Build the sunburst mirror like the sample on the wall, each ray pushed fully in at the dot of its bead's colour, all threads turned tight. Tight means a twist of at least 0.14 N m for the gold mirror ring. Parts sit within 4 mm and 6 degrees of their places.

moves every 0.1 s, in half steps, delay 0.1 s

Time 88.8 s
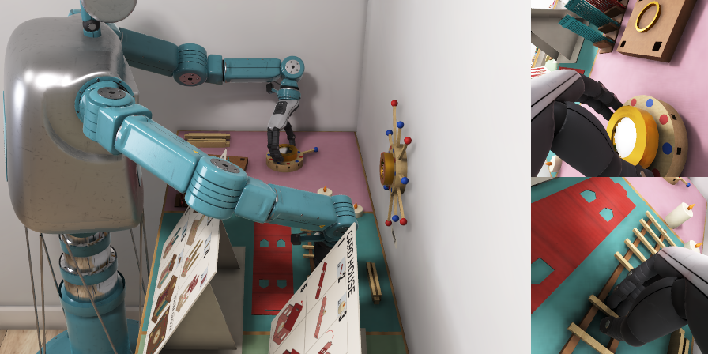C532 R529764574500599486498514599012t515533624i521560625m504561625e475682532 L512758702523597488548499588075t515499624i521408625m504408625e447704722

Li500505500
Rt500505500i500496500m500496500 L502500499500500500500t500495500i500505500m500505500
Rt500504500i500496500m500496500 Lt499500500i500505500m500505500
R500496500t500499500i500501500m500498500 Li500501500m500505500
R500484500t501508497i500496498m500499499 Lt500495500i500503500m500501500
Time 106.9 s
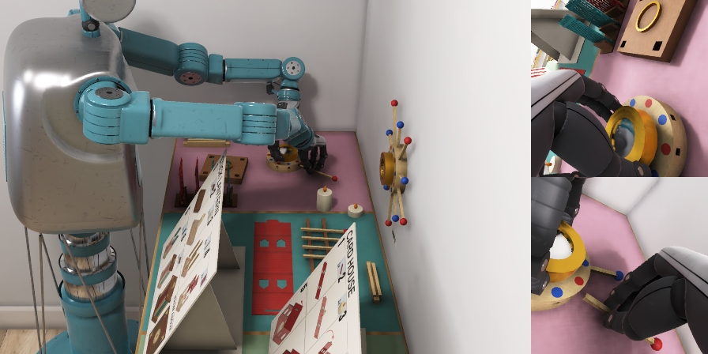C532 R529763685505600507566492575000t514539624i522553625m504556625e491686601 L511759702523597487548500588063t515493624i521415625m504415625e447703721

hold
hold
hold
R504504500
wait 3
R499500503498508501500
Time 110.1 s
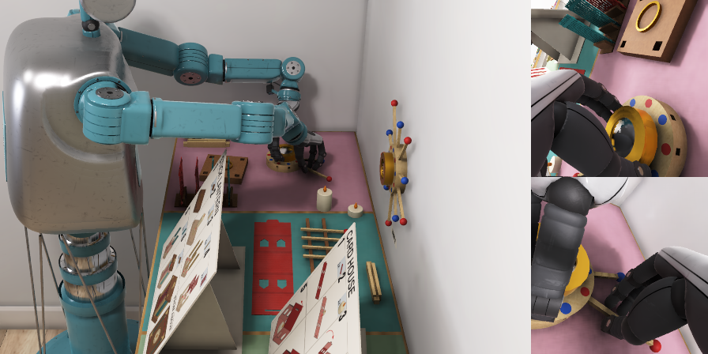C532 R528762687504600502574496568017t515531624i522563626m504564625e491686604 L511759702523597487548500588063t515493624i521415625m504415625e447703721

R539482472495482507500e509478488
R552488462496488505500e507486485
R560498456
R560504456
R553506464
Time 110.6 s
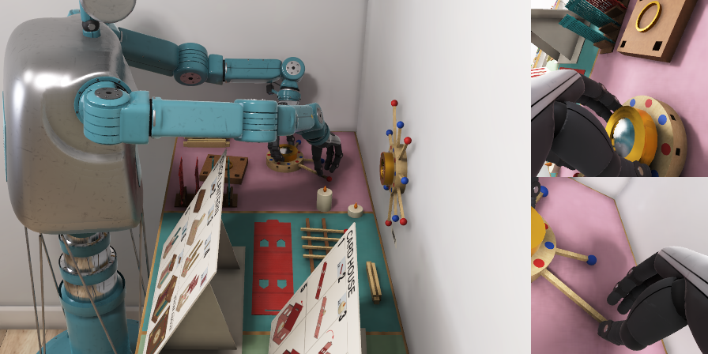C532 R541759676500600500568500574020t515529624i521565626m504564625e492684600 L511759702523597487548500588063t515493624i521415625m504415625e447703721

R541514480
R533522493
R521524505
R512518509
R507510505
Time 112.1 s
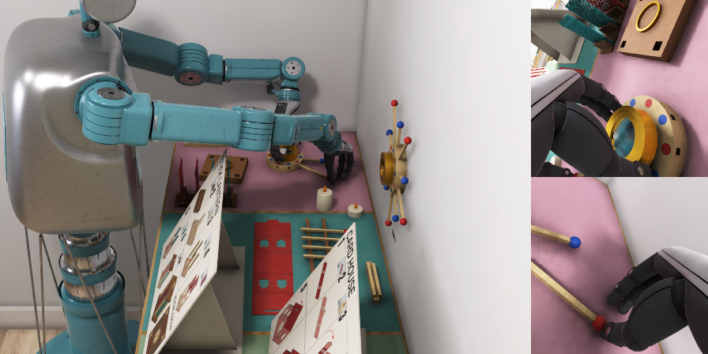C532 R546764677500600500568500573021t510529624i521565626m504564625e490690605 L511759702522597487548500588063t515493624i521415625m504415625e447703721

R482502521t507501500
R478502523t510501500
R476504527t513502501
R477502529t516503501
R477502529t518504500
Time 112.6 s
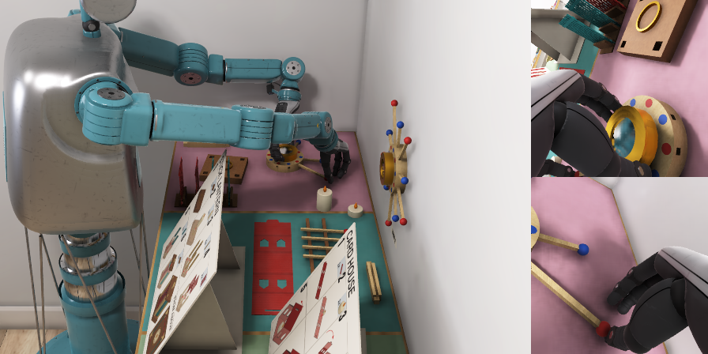C532 R543764679501600499568500574022t506527624i521565626m504564625e489689606 L511759702522597487548500588063t515493624i521415625m504415625e447703721

Rt519504500
Rt520504500
Rt519504499
R488502516t519504499
Rt519504499
Rt519503499
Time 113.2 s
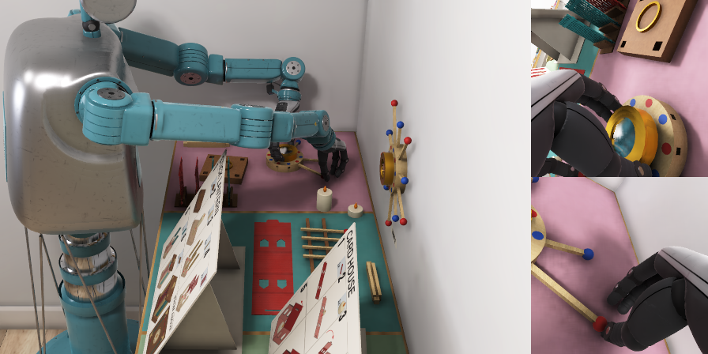C532 R542764680501600499568500574020t512530624i521565626m504564625e489689606 L511759702522597487548500588063t515493624i521415625m504415625e447703721

R490502515t512504500i500496499m500498500 L500518500
R504502503t505503500m500499500e499496503 L500514500
R518498490t504509498i499493498m500498499 L500508500
R524482485t504516495i499490497m500496498 L500502500
R522462481t502519494i499488496m500494498 L500494500
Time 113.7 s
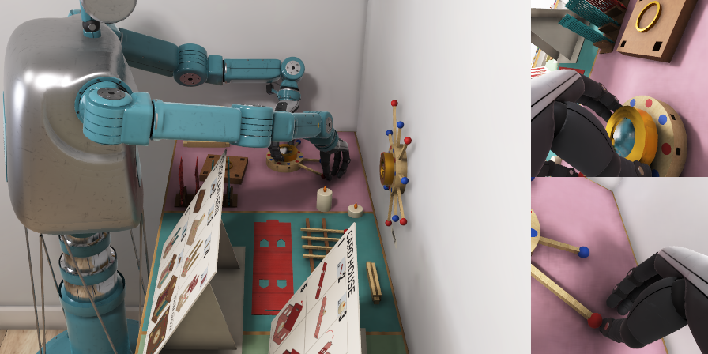C532 R545762679500600500568500574006t516538622i521557624m504561624e490689605 L511759702523597488548500588063t515493624i521415625m504415625e447704722

R507438476499498498500 L500484500500496500500
R494426464497496499500t499490504i501506503m500502502 L500476500498492501500
R483438439495492498500t499490503i500505502 L497482499500484500500
R473460417492488498500t499490503i500505502m500503502e515444407 L497490499500476500500
R469472405490486499500 L499496498500468500500
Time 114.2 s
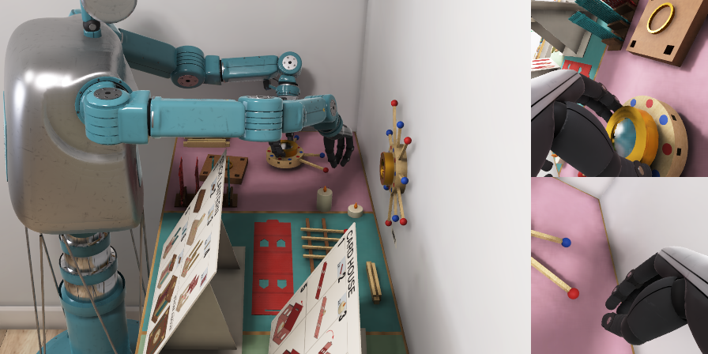C532 R543747665502600497563501577009t515536624i521559625m504561625e495675588 L511755702523597491538500593063t515493624i521415625m504415625e443708725

R470474403491486500500 L501498497499466498500
R470482400491486500500 L499500498499466498500
R472488399491486500500 L499500498500466500500
R476494397492484502500e481480415 L499498498500468500500
R479500395490482503500 L499498498500472500500
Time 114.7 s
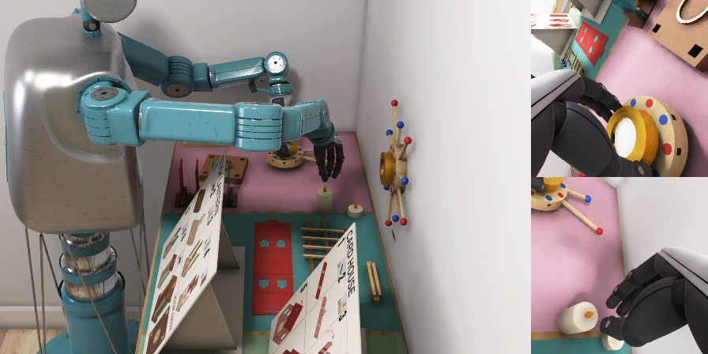C532 R535742639504599490553507585012t515534624i521560626m504561625e492667562 L511755702526597499507500600063t515493624i521415625m504415625e435717729

R482506396491482505500 L500498500498476501500
R485512397491484505500 L500502500500478500500
R487516398491482505500 L500508500499484498500
R489516397492482507500 L500514500499488498500
R492516397492480507500 L499516498500494500500
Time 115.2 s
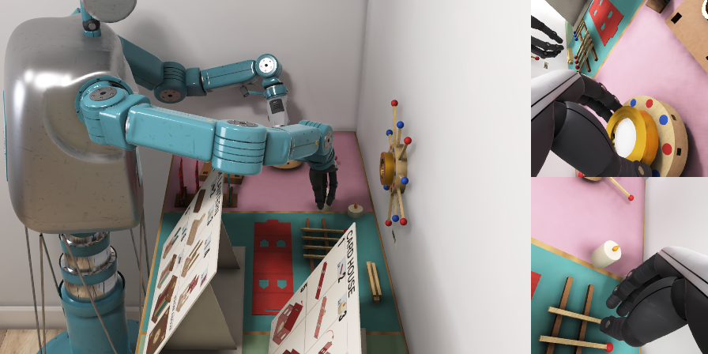C532 R531745611502599483538515591012t515534624i521560626m504561625e483669542 L511756702526597502489500599063t515493624i521415625m504415625e431721729

R494518396492478507500 L499514498
R498518396492476507500e473508463 L500510500
R501518397492476507500 L500504500
R502518403492476507500
R502520408493476508500
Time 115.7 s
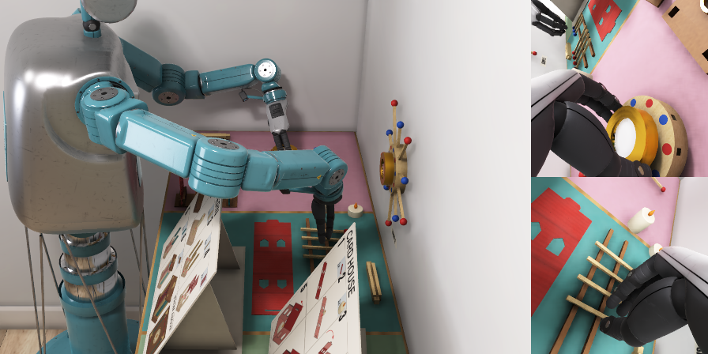C532 R530749584501597477517522596012t515534624i521560626m504561625e475672531 L511759702526597503488500599063t515493624i521415625m504415625e430722729

R503516418492478507500
R503514430494480506500
R503518446496484505500
R501524461496488502500
R502526478
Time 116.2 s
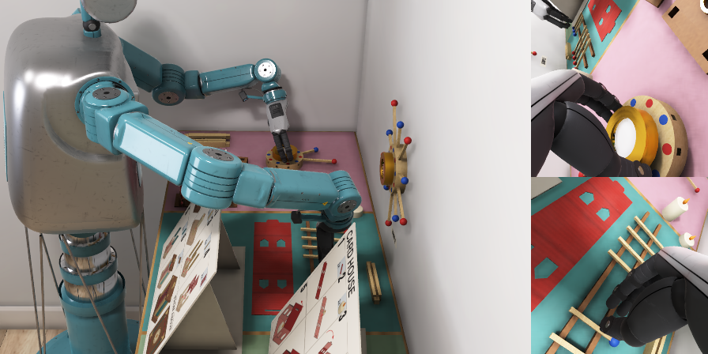C532 R530754566500596473500527596012t515534624i521560626m504561625e473675530 L511759702526597503488500599063t515493624i521415625m504415625e430722729

R501524493498498501500
R500514500
R500506500
hold
hold
hold
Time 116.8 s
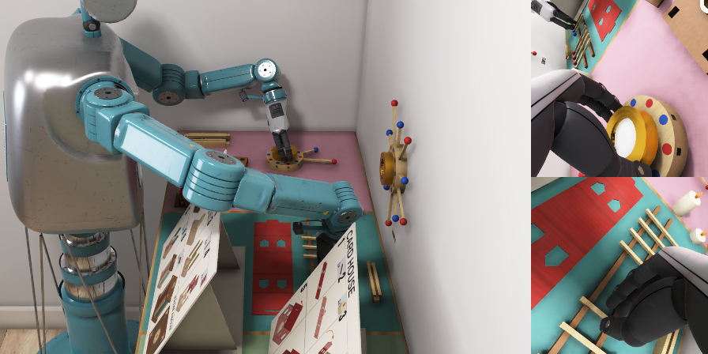C532 R530758565500596473499527596012t515534624i521560626m504561625e474677531 L511759702526597503488500599063t515493624i521415625m504415625e430722729

hold
R498498501
hold
Lt502478498
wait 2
R499514498 L501500502t501489500i500507500m500504500
R497530495e506504506 Lt499500500i500501500m500501500
R498532496 L501498502t500501500i500499500m500499500
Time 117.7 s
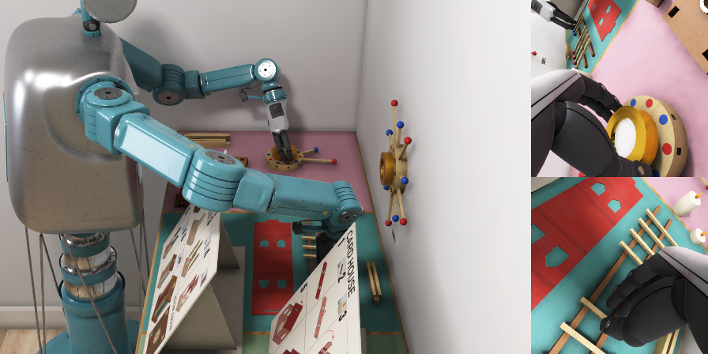C532 R530760565500596473499527596012t515534624i521560626m504561625e474677531 L511759702526597503488500599064t516493625i521414625m504415625e430722729

R499524498 Lt500502500i500499500m500498500
Lt500502500i500498500m500498500
R500504500499500498500 L500500500500502500500t500502500i500497500m500497500
L500500500500514500500t500503500i500495500m500495500
L500500500500526500500i500497500m500496500
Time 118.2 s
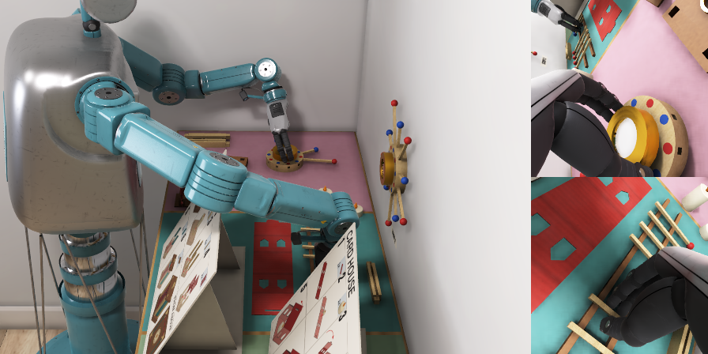C532 R529764565501596472499528596011t515534624i521560626m504560625e475678532 L511758702526597503490500600070t516496625i522411625m504411625e431721729

L501500502500532500500
L501502502500534500500
L500502500500534500500
L500500500501532502500
L501498502501532502500
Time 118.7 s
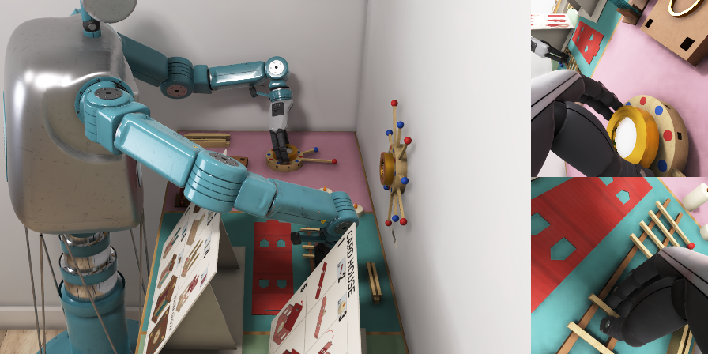C532 R529764565501596472499528596011t515534624i521560626m504560625e475678532 L511759702526597495520500598075t516498625i522408625m504408625e439714727

L501500502500532500500
L501502502500532500500
L501500502500530500500
L500498500502520499500
hold
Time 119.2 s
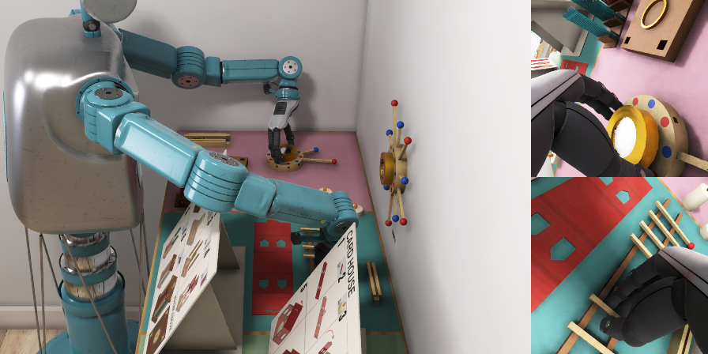C532 R529764565501596472499528596011t515534624i521560626m504560625e475678532 L512758702523597488547500588075t516498625i522408625m504408625e447705722

hold
hold
R501502502t500502500i500496499m500498500 L501502502t499498500i500503500m500503500
Rt500505500i500494500m500495500 L502504504499500503500t499495500i500505500m500505500
R501500502 Li500505500
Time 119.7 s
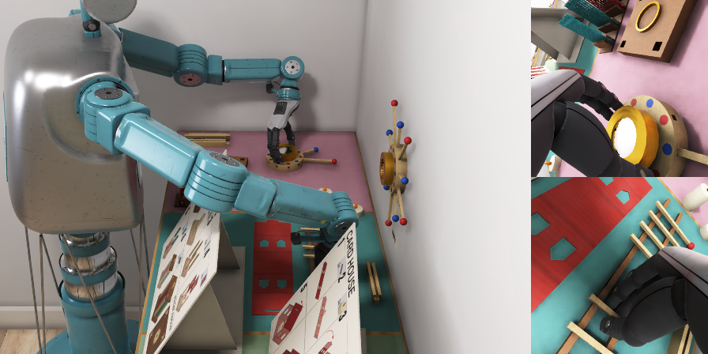C532 R529764565501596472499528596007t515535624i521557625m504558625e475678532 L512759703522597488548500588071t515496625i521411625m504411625e447704721

Rt500504500i500495500m500495500 Lt500496500i500505500m500505500
Rt500499500i500499500m500495500 Lt500496500i500505500m500505500
R500498500t501504499i500496499m500499500 Lt500501500i500501500m500505500
R500486500t502513496i500492497m500498498 Lt500496500i500503500m500501500
R500468504t502521492i499487494m500497497 Lt501487500i499508500m500502499
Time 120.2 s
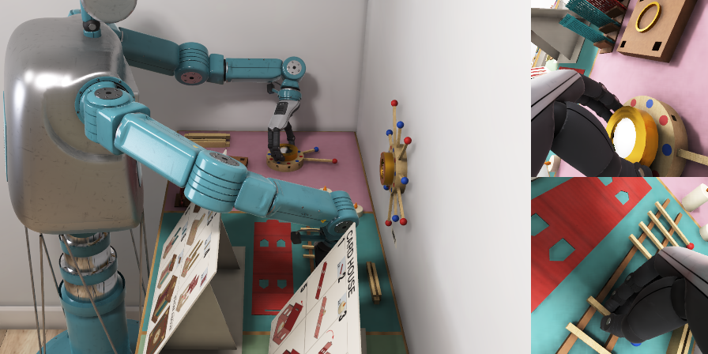C532 R529763565501596472499528596002t515537624i521554626m504555626e474678531 L512759702522597488548500588065t515495624i521414625m504415626e448703721

R501450522502504499500t501515495i499491496 Lt501478499i499513500m500505499
R503444544504508498500i499492497m500496499 Lt501477498i499514499m500506499
R506454570505512497500t502511496i499490496m500497499 L500504500t501477498i500515499m501508499
R507468592508516498500t503513495i499489496 L500508500
R507478601508518498500t503515493i499487494m500496498e525486530 L500510500t501478498
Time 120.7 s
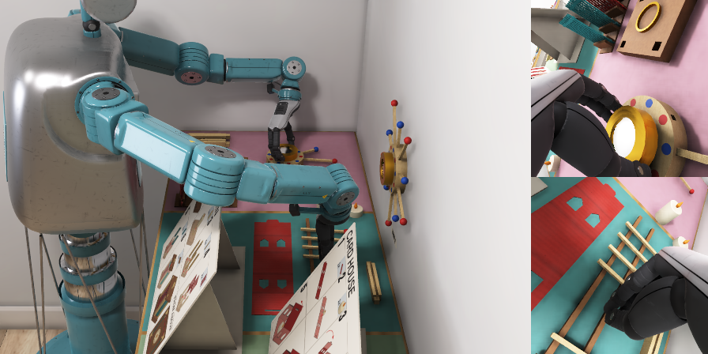C532 R530751579500597476508524597000t514544623i520551625m504551623e475674532 L512759703522597487548501588062t515493625i521415625m504416625e448703721

R508480603509518495500e527482533 L500514500m500507499
R508480603509518495500t503515494 L500516500
R505480602507518496500t503512495i500489495m501498499 L500520500
R506482604507518496500t502504499i501495499m501501501
R505484605508518498500t502497500i502500500m500503501
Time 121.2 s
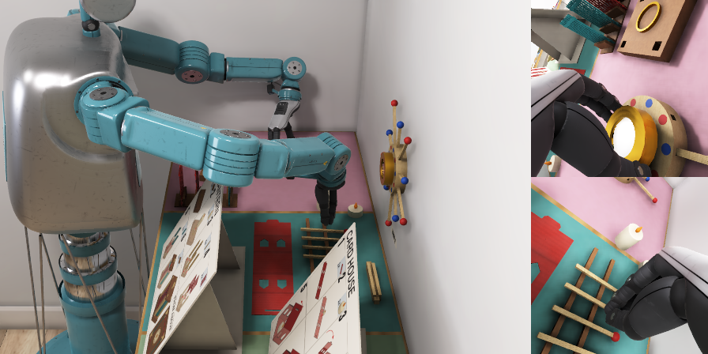C532 R532745607500598482524517595000t514543623i520551625m504551624e483670543 L512759702522597487548501588062t515493625i521415625m504416625e449701720

R505486605509518500500m500502501e533486560
R502488604508518498500t501499500e530480563
R502490604506518499500i500499500e527486567
R502492604507518501500t501508498i499494498m500498499e524488573 Le496506500
R501500602509520500500t500497501i500500501m500499501
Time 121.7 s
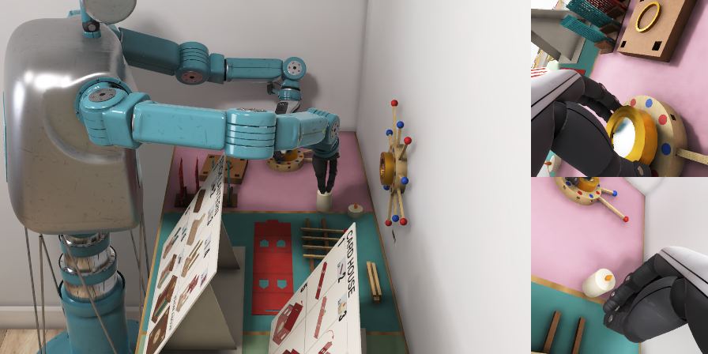C532 R533742635498599489540511591000t515541623i521551625m504553624e491667561 L512759702522597487548501588062t515493625i521415625m504416625e448702721

R499506603510520497500t500499501m500498501
R497514602510518497500t500500501
R497522602510518497500e509506584
R496530600511520496500t501502501
R496532598512520493500t502505498i499493497m500497498
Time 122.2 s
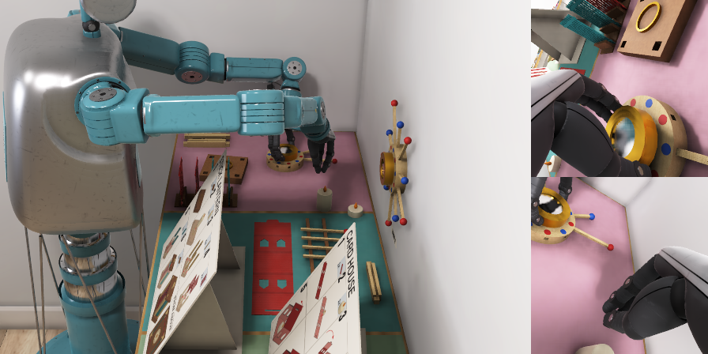C532 R532746663500600497556502583000t514541624i522552626m504551626e495668582 L512759702522597487548501588062t515493625i521415625m504416625e448702721

R494534590512518493500t502513495i498488495m500495497
R495534583511516494500t502514495
R493538567509512495500t502506498i500495498m500498500e490552553
R494542551505510497500t501501499i501499499m500500501e488556541
R494542535504506498500e489546529
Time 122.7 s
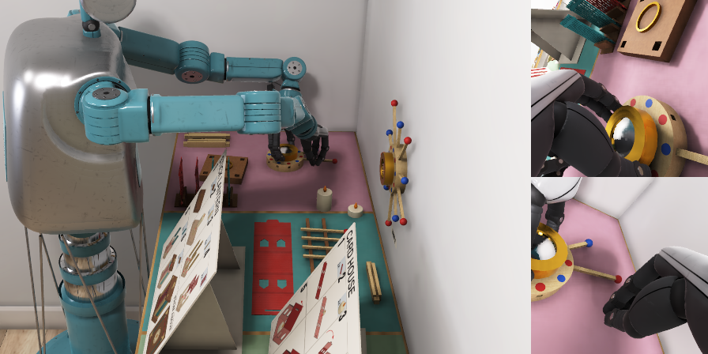C532 R530756683504600505566493575000t514542624i521550625m504549625e493680599 L512759702522597487548501588062t515493625i521415625m504416625e449701720

R494540522502504499500t501501499e491534521
R495532512502502499500m500499499e493524513
R497524506i500498500
hold
hold
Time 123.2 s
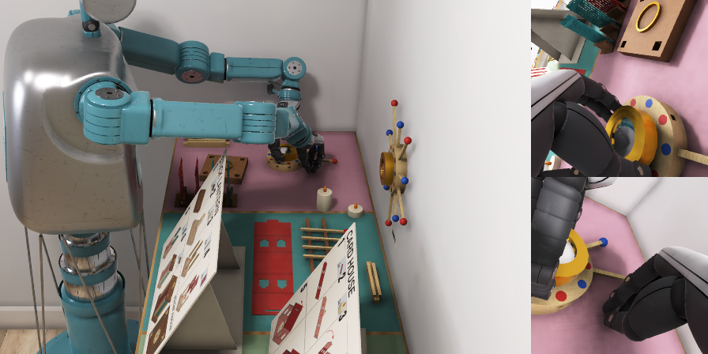C532 R528763686505600506567492574000t514541623i522551626m504549625e491686602 L512759702522597487548501588062t515493625i521415625m504416625e448702721

Ri499498499
Ri499498499
hold
hold
R503504501
R504504500
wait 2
R508480493
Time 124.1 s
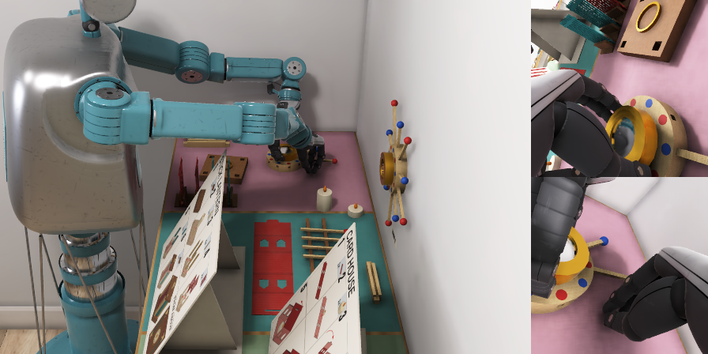C532 R529763686505600506567492574000t514541623i521550625m504549625e491686602 L512759702522597487548501588062t515493625i521415625m504416625e448702721

R513458482498498501500t501500500i500501500m500503500
R513446457496494502500t501496501i500506500m500508501
R508446432495488503500t501493501i500509500m500510501e517442431
R505454413491484505500i500508500m500508501
R502462403489482506500
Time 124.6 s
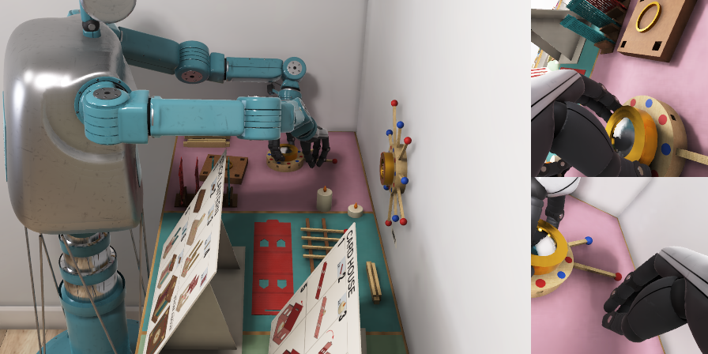C532 R531751675504600504563495578006t515536624i521557625m504557625e495674589 L512759702522597487548501588062t515493625i521415625m504416625e449701720

R502468399489480506500
R501470397489480504500
R500478395487480505500e490472419
R502486394488482507500e485478422
R503494393489482506500
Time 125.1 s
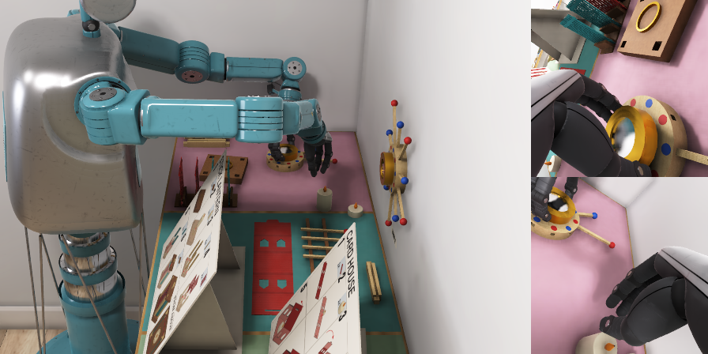C532 R530743648500600494548505588011t515534624i521560625m504560626e493666566 L512759702522597487548501588062t515493625i521415625m504416625e449702720

R502500392489482506500
R501508393490482508500
R503512393490482508500
R503514393491480505500
R504514395491480505500e470506446
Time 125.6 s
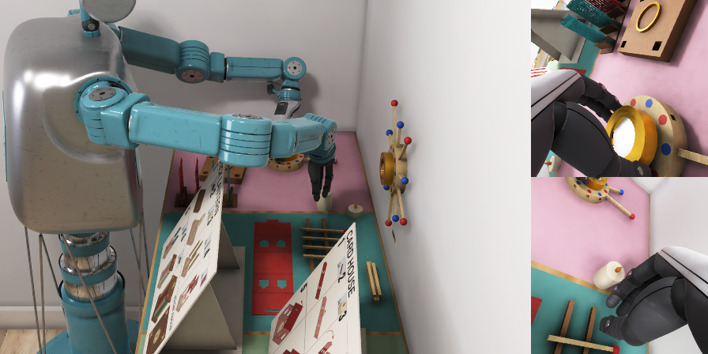C532 R530744619497599486533515593011t515534624i521560625m504560626e485669546 L512759702522597487548501588062t515493625i521415625m504416625e449701720

R502516396489482506500
R502518396489482504500
R502520394490482503500
R502520394490480503500
R503520401490482503500
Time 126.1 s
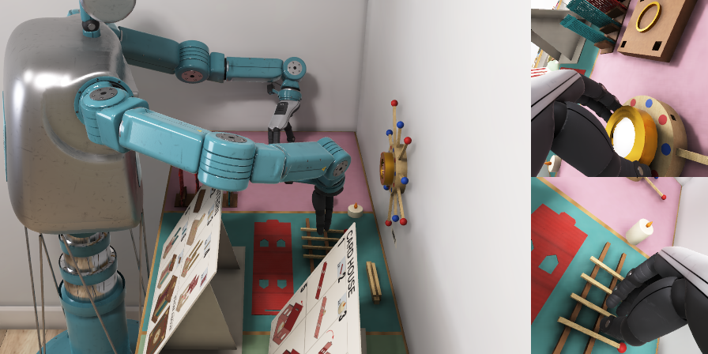C532 R529748590497597477516523596011t515534624i521560625m504560626e477672535 L512759702522597487548501588062t515493625i521415625m504416625e449701720

R501520406492482502500e480504477
R500518416492484502500
R501518427493486499500
R503522443494490501500
R502526458494492501500
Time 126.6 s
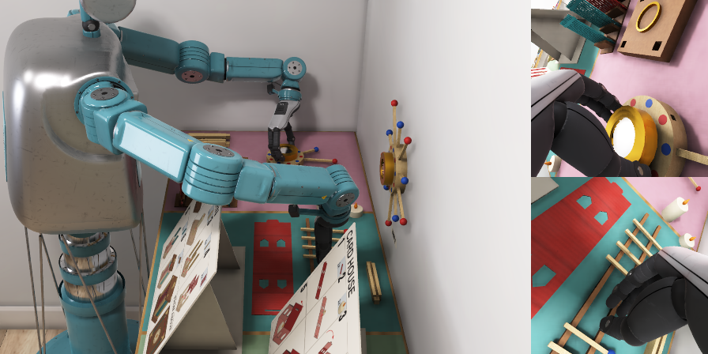C532 R529753567500596471501529596011t515534624i521560625m504560626e473674530 L512759702522597487548501588062t515493625i521415625m504416625e449702720

R502526478
R501526493
R502516499
hold
R503502501
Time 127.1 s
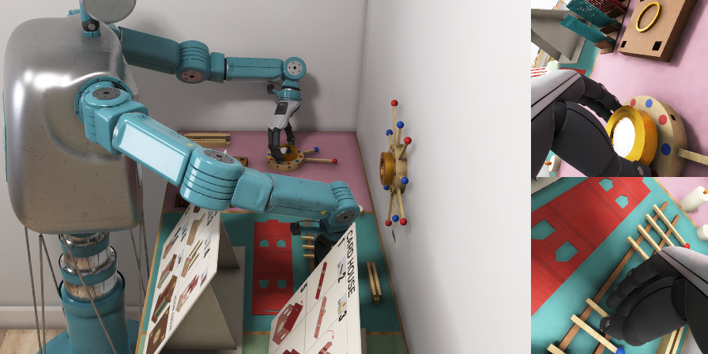C532 R529758562500595469499531595011t515534624i521560625m504560626e473676530 L512759702522597487548501588062t515493625i521415625m504416625e449702720

hold
R501504502
R502516504
R503530505501502502500
R502532504
R501526502
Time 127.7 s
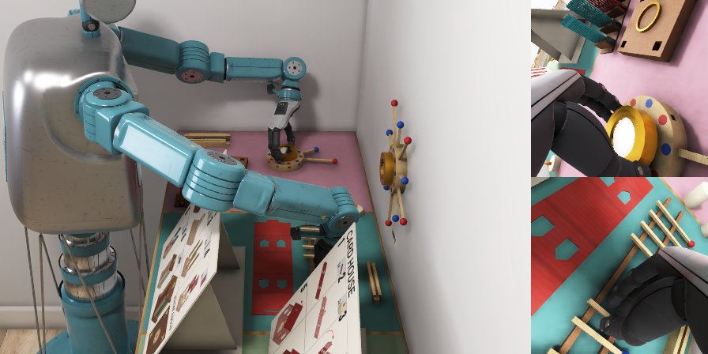C532 R529763563499595469499531595011t515534624i521560625m504560626e474678532 L512759702522597487548501588062t515493625i521415625m504416625e449702720

hold
R503504501
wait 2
R502504499t500503500i500498500m500497499
Rt500505500i500496500m500494500
R503502496
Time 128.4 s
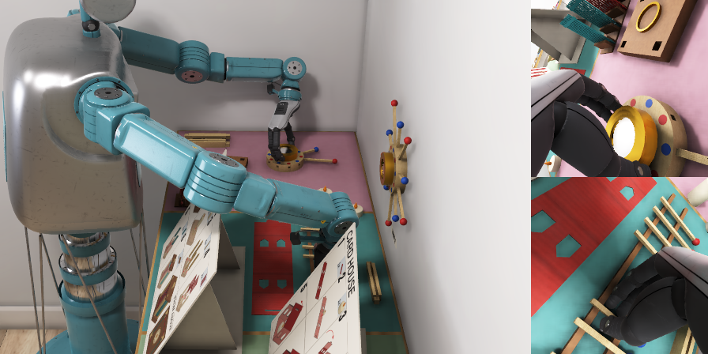C532 R529764563500595469499531595008t515535624i521558625m504558625e475679532 L512759702522597487548501588062t515493625i521415625m504416625e449701720

Rt500505500i500496500m500495500
Rt500501500i499500500m500499500
R501500502t500508497i499496498m500497498
R501490502t501516494i499491496m501495497
R503476501t502521491i500487494m501493496
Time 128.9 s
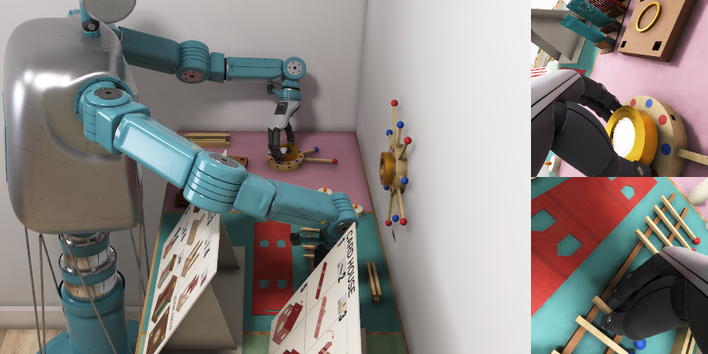C532 R529764563499595469499531595002t515538624i521556625m504554625e474678532 L512759702522597487548501588062t515493625i521415625m504416625e449702720

R503466501t502519492i500488495e493480492
R501466502i499488495
R503480501
R502494499
hold
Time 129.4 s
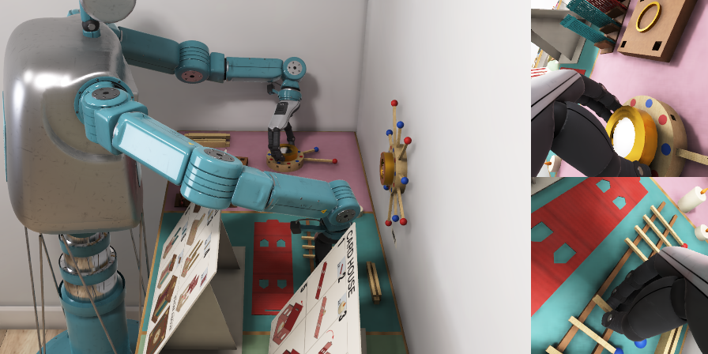C532 R529757563500595469499531595000t516540624i521555625m504554625e473675530 L512759702522597487548501588062t515493625i521415625m504416625e449702720

hold
R503498519502502499500
R505492538504506500500
R507484562506510499500
R506480581506514499500
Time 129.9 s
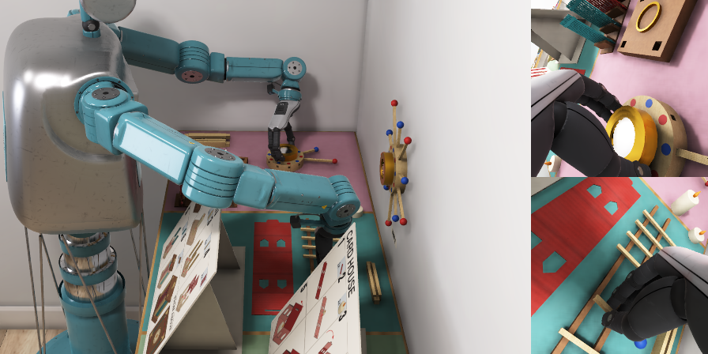C532 R530755570499596472504528596000t516540624i521555625m504554625e475675531 L512759702522597487548501588062t515493625i521415625m504416625e449702720

R506478595509516500500e523486526
R505476602509518500500
R507474605509518500500
R506476606511518499500
R506478606510518497500
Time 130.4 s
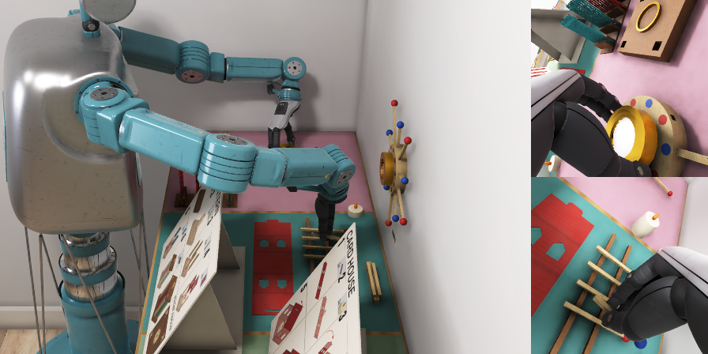C532 R531748600496598481521520596000t516540624i521555625m504554625e481672540 L512759702522597487548501588062t515493625i521415625m504416625e449702720

R504480607510518497500e527482545
R504482607510518497500e528480551
R502484608509518495500e529484557
R502488608509518495500e526484561
R502488608509518495500e525484566
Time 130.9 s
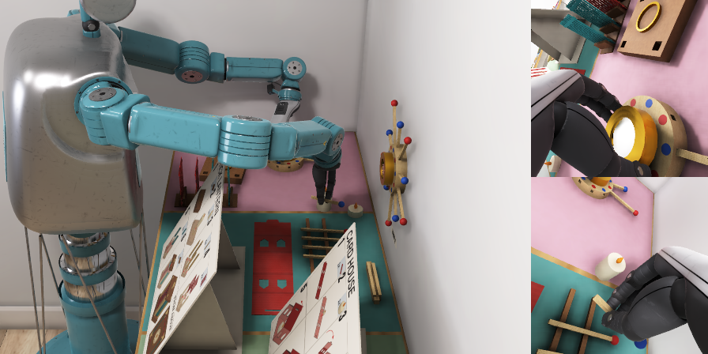C532 R532743626497599488535512593000t516540624i521555625m504554625e489667554 L512759702522597487548501588062t515493625i521415625m504416625e449702721

R499494607510518497500e522488570
R499500607511520496500e520488578
R499510607511520494500
R498518608511520494500
R497530607511520494500
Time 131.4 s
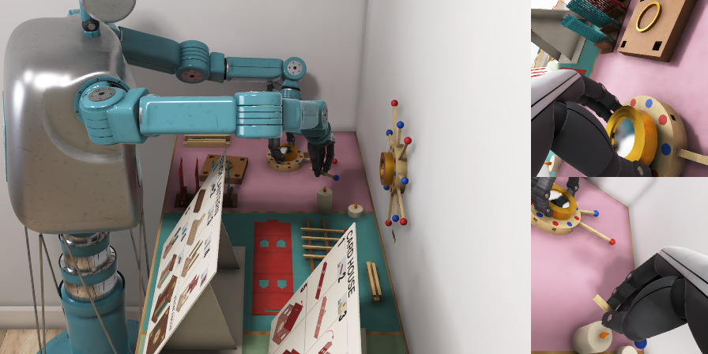C532 R531744656500600497551503586000t516540624i521555625m504554625e494666576 L512759702522597487548501588062t515493625i521415625m504416625e449701720

R497534602511520494500
R495536596509518495500
R497538591509518495500
R497542577509514495500
R496544559507512496500e487556548
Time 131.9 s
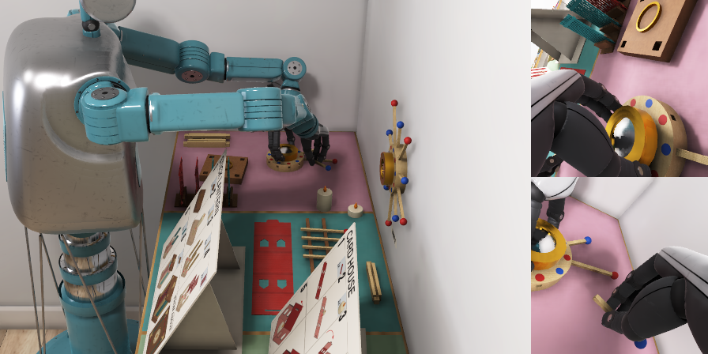C532 R530753681504600505564494577000t516540624i521555625m504554625e493676597 L512759702522597487548501588062t515493625i521415625m504416625e449701720

R496544539
R495544523502504499500t500518492
R495534512
R497526506
hold
